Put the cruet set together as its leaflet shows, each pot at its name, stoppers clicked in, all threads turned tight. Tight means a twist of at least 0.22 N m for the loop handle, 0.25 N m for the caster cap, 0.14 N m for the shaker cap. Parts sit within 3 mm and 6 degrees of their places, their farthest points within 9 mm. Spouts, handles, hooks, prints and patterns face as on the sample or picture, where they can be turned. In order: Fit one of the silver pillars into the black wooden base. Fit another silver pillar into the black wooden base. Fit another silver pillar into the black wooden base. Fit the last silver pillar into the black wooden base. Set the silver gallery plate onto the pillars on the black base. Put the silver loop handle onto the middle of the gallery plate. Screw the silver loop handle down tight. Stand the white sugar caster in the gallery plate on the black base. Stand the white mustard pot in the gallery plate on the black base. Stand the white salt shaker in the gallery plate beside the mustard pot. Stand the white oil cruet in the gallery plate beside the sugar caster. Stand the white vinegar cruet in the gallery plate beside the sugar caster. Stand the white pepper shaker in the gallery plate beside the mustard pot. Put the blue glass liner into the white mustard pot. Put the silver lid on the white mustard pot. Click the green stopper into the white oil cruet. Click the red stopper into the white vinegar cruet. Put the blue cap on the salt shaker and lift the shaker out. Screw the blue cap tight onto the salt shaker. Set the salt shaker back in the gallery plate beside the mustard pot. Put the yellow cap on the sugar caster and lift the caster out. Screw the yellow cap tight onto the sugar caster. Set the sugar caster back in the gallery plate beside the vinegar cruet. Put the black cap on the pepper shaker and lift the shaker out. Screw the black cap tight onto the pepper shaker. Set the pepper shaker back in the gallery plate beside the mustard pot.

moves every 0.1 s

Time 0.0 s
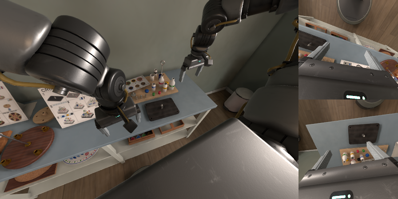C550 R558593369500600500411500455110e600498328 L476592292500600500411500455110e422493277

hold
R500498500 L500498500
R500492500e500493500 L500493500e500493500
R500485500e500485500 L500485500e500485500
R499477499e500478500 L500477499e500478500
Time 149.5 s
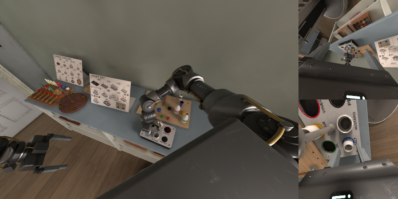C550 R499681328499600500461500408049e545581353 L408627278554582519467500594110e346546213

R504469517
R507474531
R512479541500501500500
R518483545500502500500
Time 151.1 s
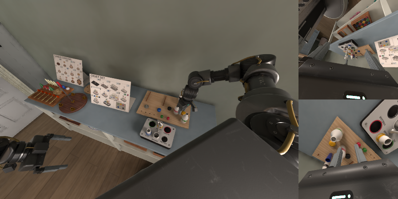C550 R564662356499600501416500445038e611560341 L408627278554582519467500594110e345546213

R538500501500511500497
R527504501499508499500
R518509501499505499500
R510513500500503500500
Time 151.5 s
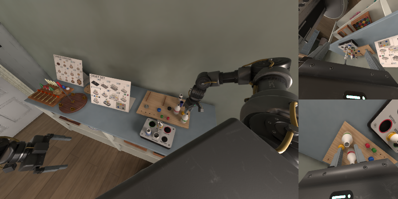C550 R575665356500600500411500454035e619560335 L408627278554582519467500594110e346546213

R505511500
R501506500
hold
hold
hold
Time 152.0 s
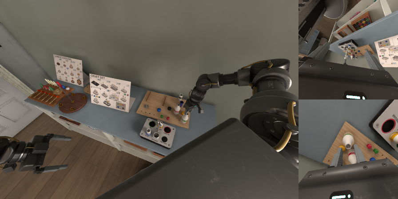C550 R575667356500600500411500454035e619561334 L408627278554582519467500594110e346546213

hold
hold
hold
R500505500
R500511500
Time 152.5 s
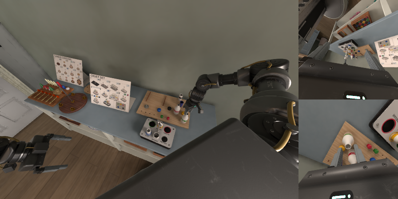C550 R575668357500600500411500454035e619561334 L408627278554582519467500594110e346546213

R500516500
R500517500
R500515500
R501511500
